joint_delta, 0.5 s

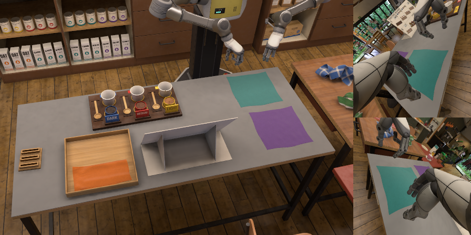R joints 94 68 -97 134 54 -45 65, 562 -103 962, 2 1 -100, 78 63 2, 44, tips 11 3 134, 25 63 136, 7 63 135, -11 44 71. L joints 87 68 -88 134 57 -49 59, 564 100 963, 2 -1 -100, -76 66 -2, 52, tips 12 -8 134, 27 -77 137, 7 -76 136, -11 -43 71. Torso joints 646. Base. Camera 1999 -899 2231, -64 21 -74, 27 96 3

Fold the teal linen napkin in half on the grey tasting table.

R500500500500500500500501t500500500i500500500m499500500r500500500 L500500500500500500500496t499505500i498510499m500508500r500500500 B500500500
